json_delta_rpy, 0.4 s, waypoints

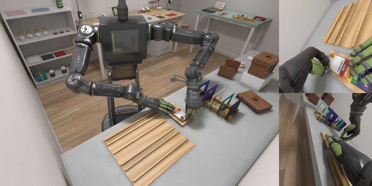R 406 137 -21, 4 23 -97, 13 96 23, 30, tips 56 104 75, 27 144 97, 4 153 102, -18 145 97, -40 121 88. L 498 288 36, -1 1 -100, -99 15 1, 4, tips 15 -35 124, 25 -58 126, 5 -50 123, -11 -43 56, -22 -42 51. Base. Camera 1058 -84 683, -76 14 -63, 18 98 1

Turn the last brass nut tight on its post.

{"right": {"position": {"x": 0.1, "y": -2.2, "z": -5.3}, "rotation": {"roll": -1.7, "pitch": 0.5, "yaw": 0.0}, "grip": 0.15, "thumb": {"thumb_x": 0.1, "thumb_y": 0.4, "thumb_z": 0.3}, "index": {"index_x": 0.1, "index_y": -0.1, "index_z": 0.1}, "middle": {"middle_x": 0.8, "middle_y": -10.2, "middle_z": 10.1}, "ring": {"ring_x": -0.1, "ring_y": -0.8, "ring_z": -0.2}, "little": {"little_x": -0.7, "little_y": 1.6, "little_z": -2.6}}, "left": {"position": {"x": 2.1, "y": -2.9, "z": 1.6}, "rotation": {"roll": -0.3, "pitch": -0.1, "yaw": -0.2}, "grip": 0.18, "thumb": {"thumb_x": 0.2, "thumb_y": 7.5, "thumb_z": -0.2}, "index": {"index_x": 0.2, "index_y": -7.9, "index_z": -0.4}, "middle": {"middle_x": 1.0, "middle_y": -10.0, "middle_z": 0.7}, "ring": {"ring_x": -0.1, "ring_y": 0.4, "ring_z": 1.8}, "little": {"little_x": 0.7, "little_y": 1.0, "little_z": 1.1}}, "base": {"forward": 0.0, "left": -0.1, "turn_left": 0.0}}
